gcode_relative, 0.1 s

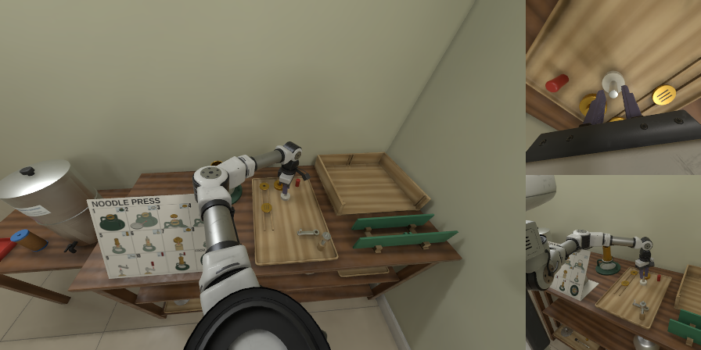R 818 -159 70, 0 0 -100, -87 49 0, 29. Base. Camera 252 -6 704, 73 -5 -69, -7 -100 0

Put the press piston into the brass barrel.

G91 G1 X0.0 Y0.0 Z0.0 A0.0 B0.0 C-0.2 S0.2
